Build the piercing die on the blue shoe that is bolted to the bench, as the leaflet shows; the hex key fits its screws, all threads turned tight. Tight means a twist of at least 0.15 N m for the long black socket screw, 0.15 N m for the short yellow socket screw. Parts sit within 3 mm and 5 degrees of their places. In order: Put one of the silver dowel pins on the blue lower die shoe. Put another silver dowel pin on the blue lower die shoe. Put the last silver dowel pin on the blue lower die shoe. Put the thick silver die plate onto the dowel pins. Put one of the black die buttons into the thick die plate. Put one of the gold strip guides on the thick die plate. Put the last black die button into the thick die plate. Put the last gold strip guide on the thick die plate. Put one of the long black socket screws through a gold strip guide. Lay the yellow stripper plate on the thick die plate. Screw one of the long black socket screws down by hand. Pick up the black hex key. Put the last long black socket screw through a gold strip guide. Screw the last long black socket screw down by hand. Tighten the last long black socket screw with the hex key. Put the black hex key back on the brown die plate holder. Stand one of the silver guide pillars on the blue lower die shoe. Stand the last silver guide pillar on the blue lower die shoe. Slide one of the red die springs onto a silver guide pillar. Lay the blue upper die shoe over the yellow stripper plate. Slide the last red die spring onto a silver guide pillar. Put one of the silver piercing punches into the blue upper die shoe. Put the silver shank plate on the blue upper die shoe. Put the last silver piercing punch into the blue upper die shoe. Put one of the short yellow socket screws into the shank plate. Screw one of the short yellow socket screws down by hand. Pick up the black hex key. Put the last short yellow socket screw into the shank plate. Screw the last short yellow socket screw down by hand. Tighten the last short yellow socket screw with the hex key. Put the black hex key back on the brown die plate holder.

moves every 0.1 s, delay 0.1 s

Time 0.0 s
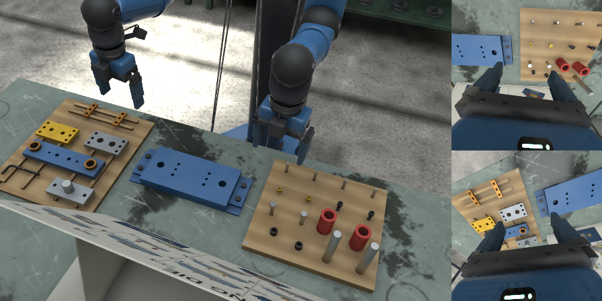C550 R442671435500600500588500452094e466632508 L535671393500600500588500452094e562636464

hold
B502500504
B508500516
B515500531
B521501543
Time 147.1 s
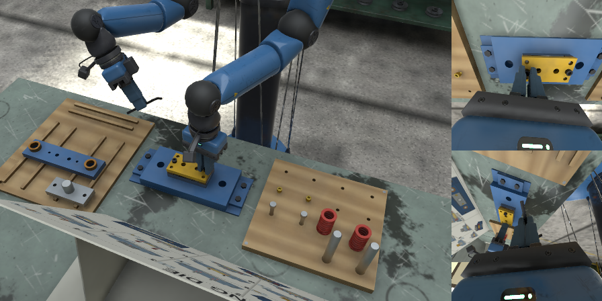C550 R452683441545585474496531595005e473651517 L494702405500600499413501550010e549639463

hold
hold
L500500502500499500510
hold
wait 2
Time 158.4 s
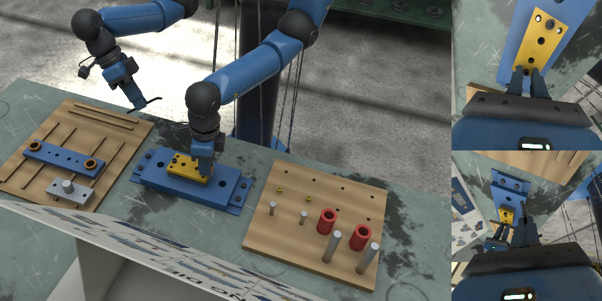C550 R452683441545585474496531595005e473651518 L494703405500600500502500600020e549639463

L500499500500458500500
L500499500500480500500
L500500500
hold
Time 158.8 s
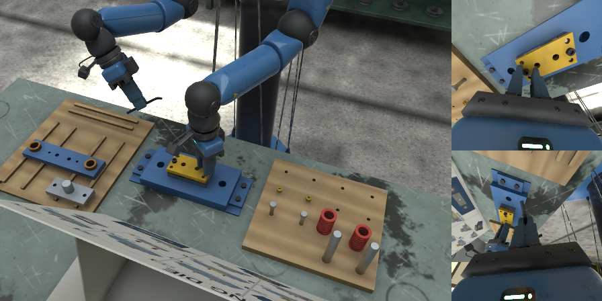C550 R452683441545585474496531595005e473651518 L494703405500600500446500584020e549639463

L500500500500501500480
hold
hold
hold
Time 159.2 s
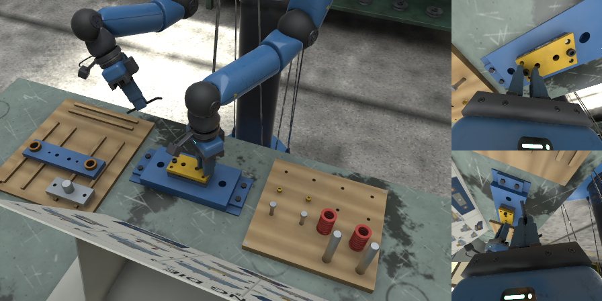C550 R452683441545585474496531595005e473651518 L494703405500600500446500584012e549639463

hold
hold
L500499501500512500500
L500499501500534500500
L500499501500549500500
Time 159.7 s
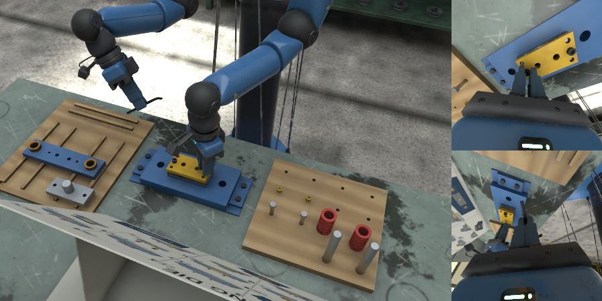C550 R452683441545585474496531595005e473651517 L494703405500600500453500588011e549639463

L500499501500553500500
L500499501500554500500
L500499501500554500500
L500499502500554500500
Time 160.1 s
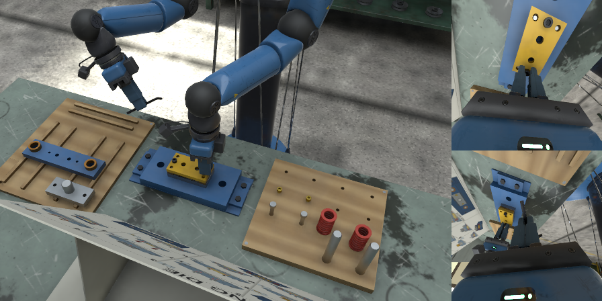C550 R452683441545585474496531595005e473651517 L494703405500600500529500596011e549639463

L500499502500554500500
L500499502500554500500
L500499502500554500500
L500499502500553499500
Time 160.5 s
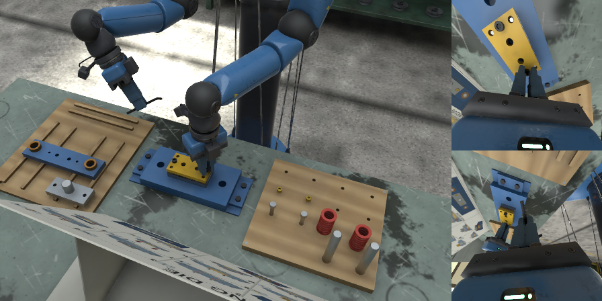C550 R452683441545585474496531595005e473651517 L494703405500600499590500543011e549639463

L500499502500553499500
L500499502501554500500
L500499502501554500500
L500499502500554499500
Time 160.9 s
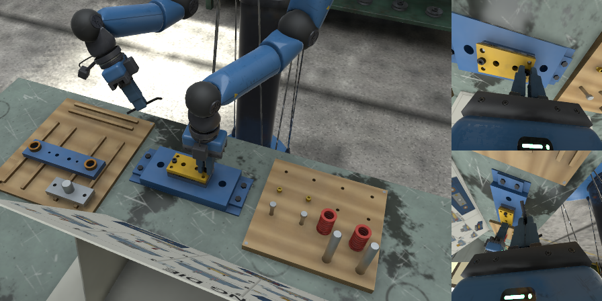C550 R452683441545585474496531595005e473651517 L494703405500600499593500463011e549639463

L500499502500554499500
L500499502500554500500
L500499502500554500500
L500499502500554499500
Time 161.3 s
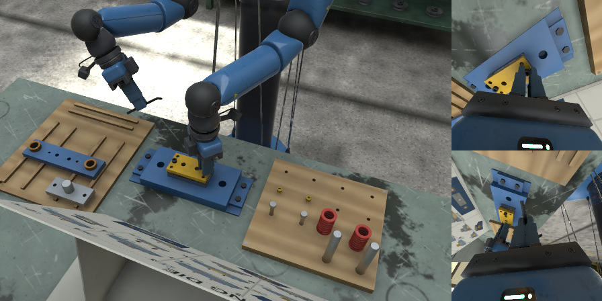C550 R452683441545585474496531595005e473651517 L494703405500600499535499406011e549639463

L500499502500554499500
L500499501500554500500
L500499501500554500500
L500499501500553499500
